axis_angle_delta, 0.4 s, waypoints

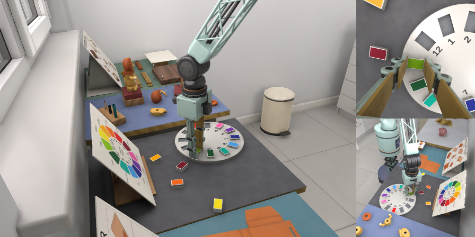R 564 -670 41, 0 0 -100, -76 -64 0, 40. Base. Camera 854 113 664, -24 -83 -50, -95 30 -6

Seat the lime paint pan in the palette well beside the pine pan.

position: 0.0 0.0 0.1; rotation: -0.01 -0.02 -1.00 0.3; gripper: 5.5
base: 0.0 0.0 0.0
